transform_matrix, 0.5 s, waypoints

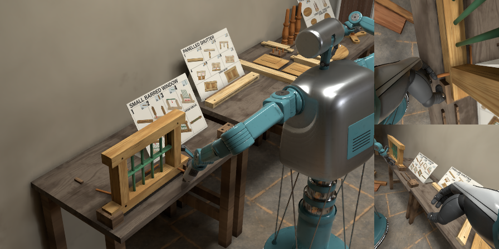R 359 -403 353, -14 33 -93, 77 63 10, 23, tips 15 28 125, 24 66 125, 6 66 125. L 368 478 61, 79 -49 -36, 11 -47 88, 9, tips 18 -30 106, 18 -64 108, 6 -44 74. Base. Camera -1037 1617 1387, 66 -54 -52, -63 -78 0
right matrix: -0.619 0.773 -0.140 0.359 0.707 0.626 0.328 -0.403 0.341 0.104 -0.934 0.353; gripper: 0.023; thumb: 0.015 0.028 0.125; index: 0.024 0.066 0.125; middle: 0.006 0.066 0.125
left matrix: 0.599 0.113 0.792 0.368 0.735 -0.469 -0.489 0.478 0.317 0.876 -0.365 0.061; gripper: 0.009; thumb: 0.018 -0.030 0.106; index: 0.018 -0.064 0.108; middle: 0.006 -0.044 0.074
base: 0.000 0.000 0.000

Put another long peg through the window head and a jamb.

right matrix: -0.619 0.773 -0.140 0.359 0.707 0.626 0.328 -0.402 0.341 0.104 -0.934 0.353; thumb: 0.015 0.027 0.125
left matrix: 0.610 0.118 0.783 0.388 0.728 -0.474 -0.496 0.483 0.313 0.873 -0.375 0.061; thumb: 0.018 -0.031 0.107; middle: 0.007 -0.043 0.074
